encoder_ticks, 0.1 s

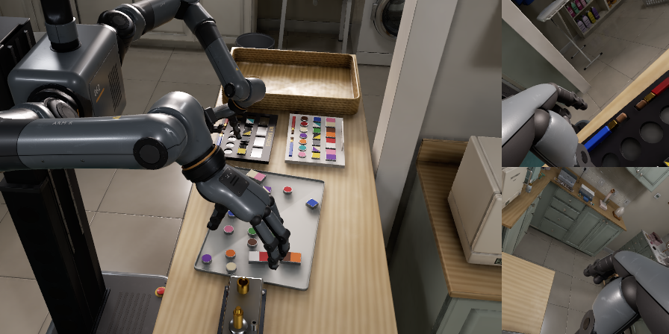R joints 40 123 -34 92 -71 63 -163, 503 -486 451, 0 0 -100, 94 -35 0, 96, tips 17 -13 122, 29 106 123, 6 107 125, -18 107 121. L joints 62 80 -90 118 102 -88 -142, 362 331 56, 1 0 -100, 99 -16 1, 70, tips 17 12 122, 29 -105 124, 6 -44 76, -13 -40 67. Torso joints 695. Base. Camera 534 -1025 1033, -4 77 -63, 100 7 2
2507,3452,1662,3095,1244,2765,198,96,17,-13,122,29,106,123,6,107,125,-18,107,121,2758,2959,1019,3390,3203,1049,431,70,17,12,122,29,-105,124,6,-44,76,-13,-40,67,695,0,0,2048

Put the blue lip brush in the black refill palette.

2508,3452,1662,3095,1244,2765,198,96,17,-13,122,29,106,124,6,107,125,-18,107,121,2757,2961,1020,3390,3205,1051,434,67,17,10,122,28,-98,125,6,-43,75,-13,-40,67,695,0,0,2048
